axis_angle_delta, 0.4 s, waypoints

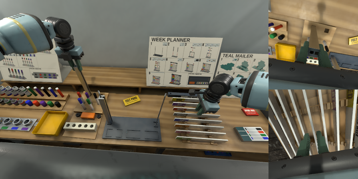R 449 -324 101, 0 0 -100, 100 1 0, 18. L 583 352 253, 0 1 -100, -2 -100 -1, 24. Base. Head 4 48. Camera 111 6 627, 67 5 -74, 7 -100 0

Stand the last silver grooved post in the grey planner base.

right position: 0.0 0.0 0.0
left position: -1.9 -2.5 14.1; rotation: 0.02 0.00 -1.00 11.3; gripper: 0.0
